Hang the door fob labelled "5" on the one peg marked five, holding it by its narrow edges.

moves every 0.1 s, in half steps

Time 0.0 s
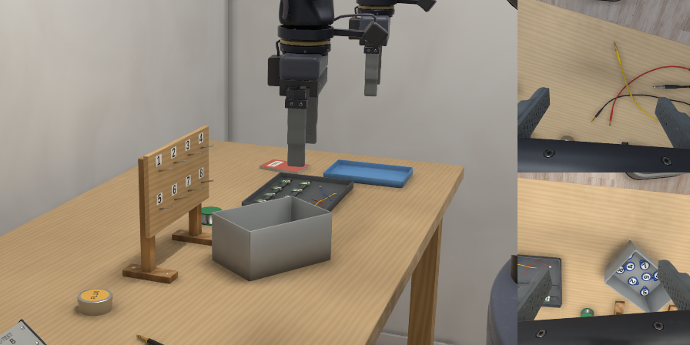C516 R549572629500600500483500401110e623510601 L515573520500600500483500401110e574509468

R501498498500500500465 L501498498
R490508493501500502500
R473524485501500504460
R452544476502498508460
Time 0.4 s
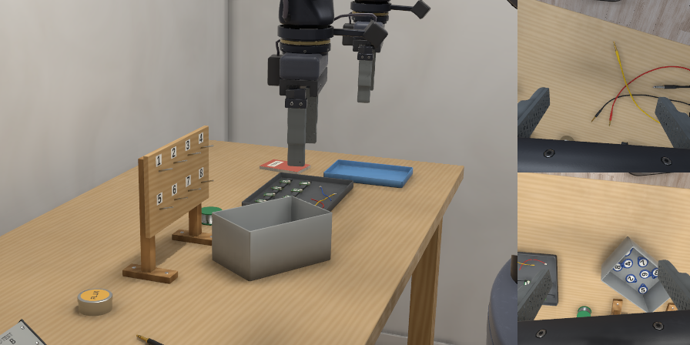C516 R545575627498600500483500401106e621510602 L515573520500600500483500401110e574510468

R433558469502498514460
R421564464503498518460
R419566463503498520460
R419566465504498522460
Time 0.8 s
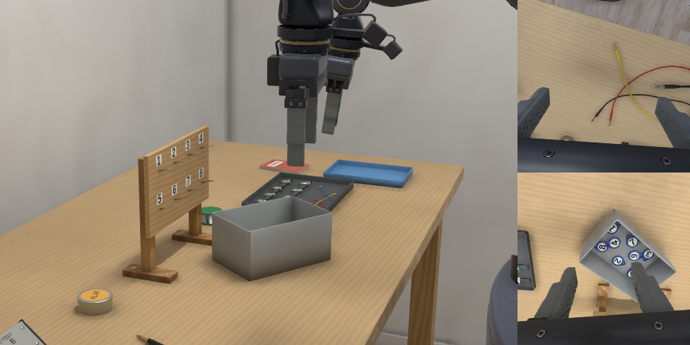C516 R530588620488599502485500401056e613513607 L515573520500600500483500401110e574510468

R419568465503498524460
R421570464503498524460
R424572467504498522500
R431570470503498520500
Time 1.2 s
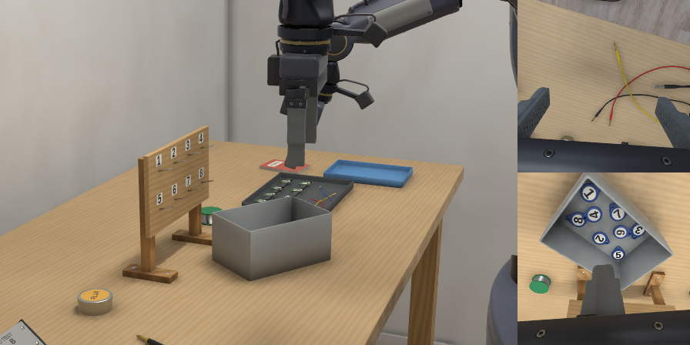C516 R511605612471595504486500401000e602517612 L515573520500600500483500401110e574509468

R440568471502498516500
R452554478501498512500
R465542485502500508500
R478524489502500506500
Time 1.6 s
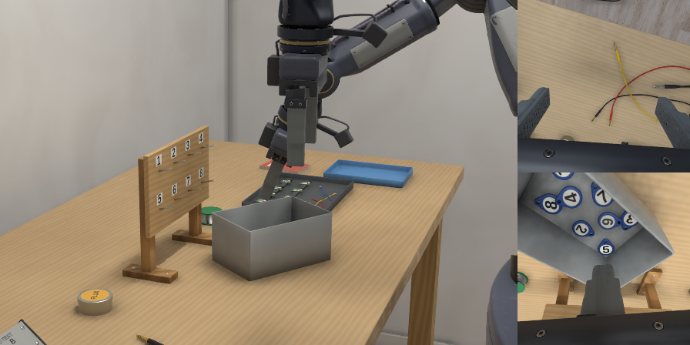C516 R501617608464593505487500401000e591522613 L515573520500600500483500401110e574509468

hold
hold
hold
R502500499
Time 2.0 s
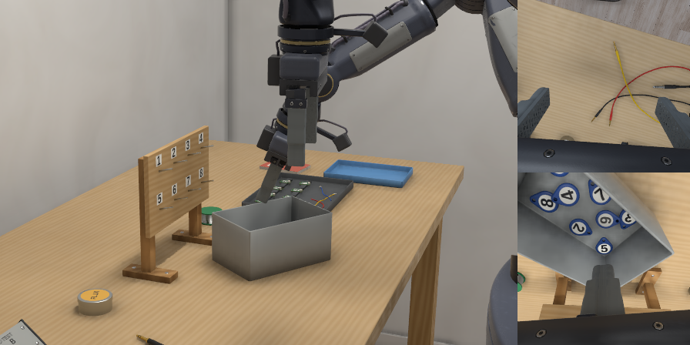C516 R501617608463593505487500401000e589522613 L515573520500600500483500401110e574509468

R498504501
R488526501500502500500
R474550503
R462574505500502500500e437546512
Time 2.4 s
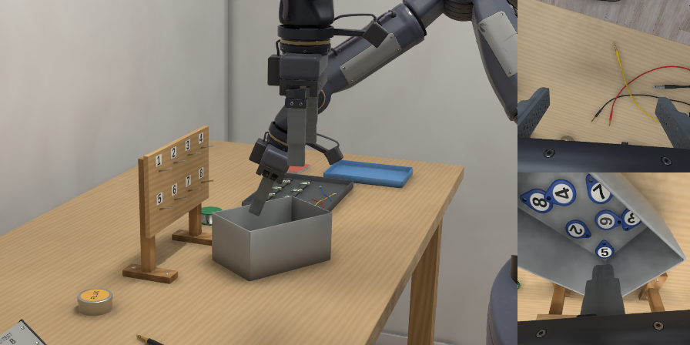C516 R496625609463593505486500401000e584525614 L515573520500600500483500401110e574509468

R455582504501504502500e430554509
R460576505
R468560503500502500500
R478542502
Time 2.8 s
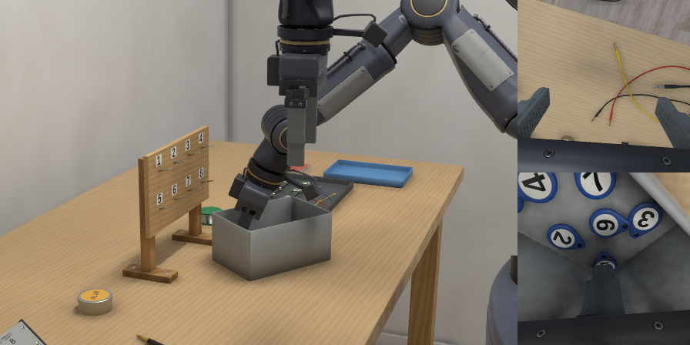C516 R488641610464593506484500401000e571536616 L515573520500600500483500401110e574510468

R484528500
R494518500
R500512500
hold
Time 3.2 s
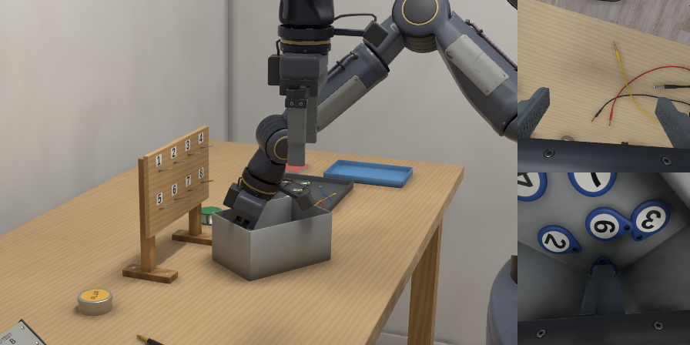C516 R486644610463593506484500401000e568539615 L515573520500600500483500401110e574509468

R504506499 L502500499
R508506498499500496500
R512506497500500494500
R520506497499500490500
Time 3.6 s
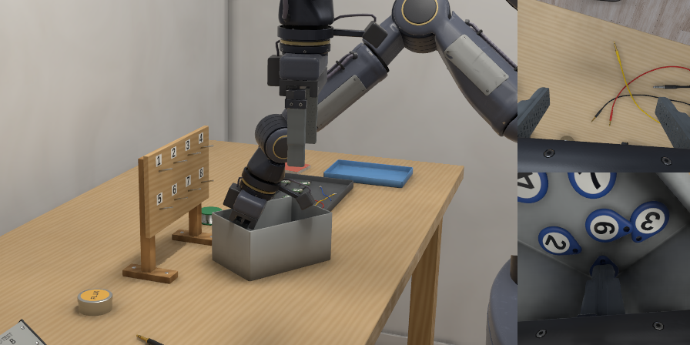C516 R487644610465594506484500401000e568539615 L515573520500600500483500401110e574510468

R526506495499500488500
R526508495498502486500
R526508495498500486500
R524508495496500487500
